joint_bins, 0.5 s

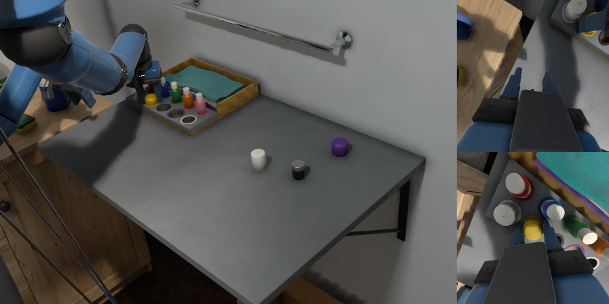R joints -40 47 41 0 -76 0, 583 199 41, 16 13 -98, 64 -77 0, 40. L joints 13 -12 132 0 -99 0, 410 290 92, 36 8 -93, 22 -98 0, 46. Torso joints 687. Base. Camera -323 -1035 846, 57 59 -57, 65 -75 -12

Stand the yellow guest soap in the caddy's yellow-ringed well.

128 128 128 128 128 128 142 128 128 128 128 128 128 124 128 128 128 128
